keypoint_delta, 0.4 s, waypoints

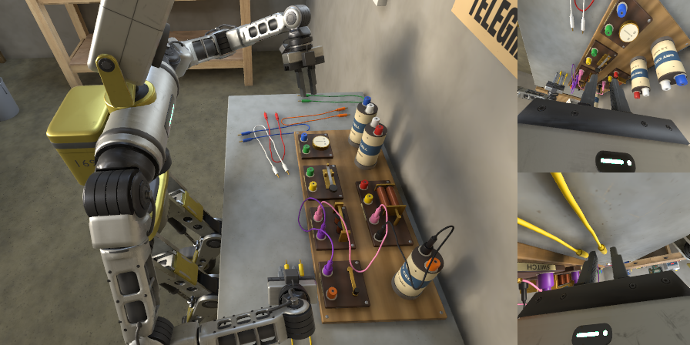R 63 823 374, -2 64 77, -100 0 -3, 24. L 140 590 839, 19 87 -46, 93 -1 37, 24. Base. Camera 845, -1 75 66, 100 2 0

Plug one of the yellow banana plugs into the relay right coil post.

R500507502500501500500501500 L500500500
